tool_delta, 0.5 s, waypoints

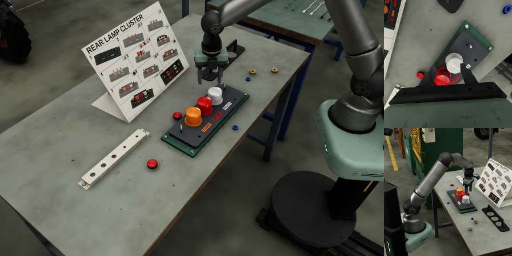R 69 697 907, 0 100 0, 100 0 10, 61. Base. Camera 810, 0 73 69, 100 -1 0

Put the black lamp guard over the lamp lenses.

R672567501500499551500 B500500500
